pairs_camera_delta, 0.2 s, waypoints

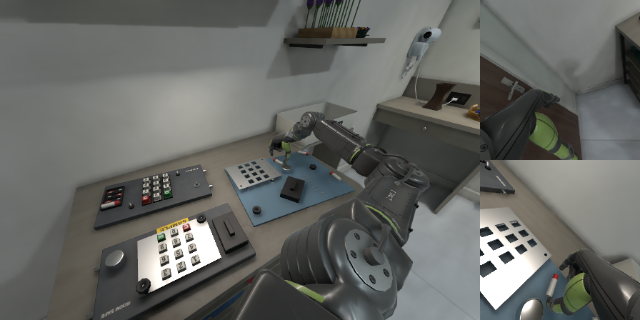R 170 -14 776, 0 82 58, -66 -44 62, 40, tips 15 9 124, 15 84 125, 6 44 74, -10 40 66, -21 39 59. L -555 341 -49, 0 82 58, 81 33 -48, 96, tips 15 12 123, 21 -106 124, 4 -106 125, -13 -107 122, -28 -104 102. Base. Head -54 35. Camera 477, 0 -82 -58

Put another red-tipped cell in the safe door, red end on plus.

R: position x=+1 y=+9 z=+6 rotation rx=+0.0 ry=+0.2 rz=+0.1 grip=+1 thumb thumb_x=+0 thumb_y=-1 thumb_z=+0 index index_x=+0 index_y=+0 index_z=+0 middle middle_x=+0 middle_y=+0 middle_z=+0 ring ring_x=+0 ring_y=+0 ring_z=+0 little little_x=+0 little_y=+0 little_z=+0 | L: position x=+0 y=+0 z=+0 rotation rx=+0.0 ry=+0.1 rz=+0.0 | base forward=+0 left=+0 turn_left=+0.0
